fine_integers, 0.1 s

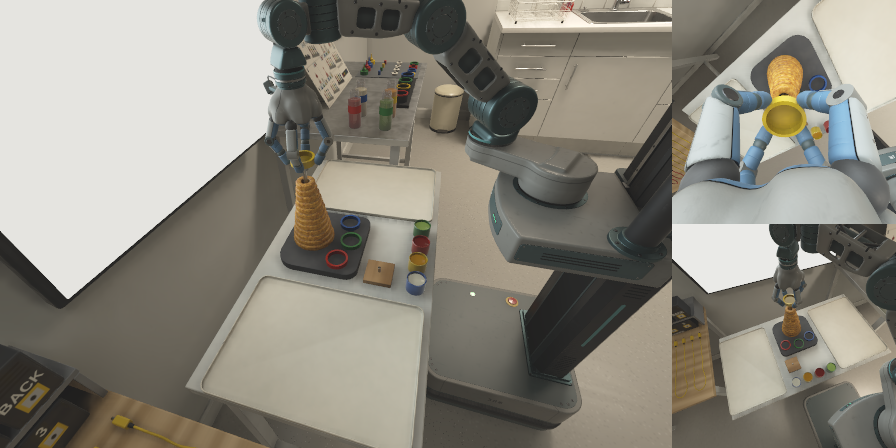R 624 153 277, 0 1 -100, -98 -18 0, 51, tips 0 -35 157, 36 0 157, 0 36 158, -35 0 157. Base. Camera 350 716 632, 25 -69 -67, -96 -29 -6
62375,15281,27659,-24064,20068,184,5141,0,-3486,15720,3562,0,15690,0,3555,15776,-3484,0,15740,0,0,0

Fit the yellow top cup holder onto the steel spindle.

62378,15284,27548,-18859,25098,183,3637,0,-2686,15520,2362,100,15290,100,2155,15376,-2284,100,15340,9,0,-3
